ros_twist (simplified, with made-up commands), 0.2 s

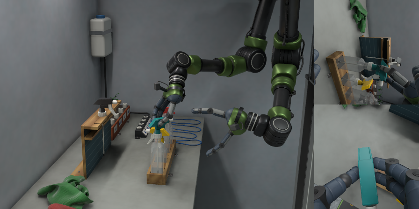R 496 147 240, 43 24 -87, 53 -85 3, 13, tips 0 -15 144, 12 15 146, -12 15 146. L 328 272 255, 92 -6 -39, 37 -18 91, 126, tips 0 75 145, 12 -74 147, -12 -74 147. Base. Camera 285 1532 712, 15 -95 -28, -99 -16 0

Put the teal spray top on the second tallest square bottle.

right_twist: {linear: {x: -0.002, y: -0.001, z: -0.005}, angular: {x: 0.00, y: 0.00, z: -0.64}}
right_gripper: {position: 0.000}
right_thumb: {thumb_x: 0.000, thumb_y: 0.000, thumb_z: 0.000}
right_index: {index_x: 0.000, index_y: 0.000, index_z: 0.000}
right_middle: {middle_x: 0.000, middle_y: 0.000, middle_z: 0.000}
left_twist: {linear: {x: 0.000, y: 0.000, z: 0.000}, angular: {x: 0.00, y: 0.00, z: 0.00}}
left_gripper: {position: 0.126}
left_thumb: {thumb_x: 0.000, thumb_y: 0.000, thumb_z: 0.000}
left_index: {index_x: 0.000, index_y: 0.000, index_z: 0.000}
left_middle: {middle_x: 0.000, middle_y: 0.000, middle_z: 0.000}
cmd_vel: {linear: {x: 0.000, y: 0.000}, angular: {z: 0.00}}
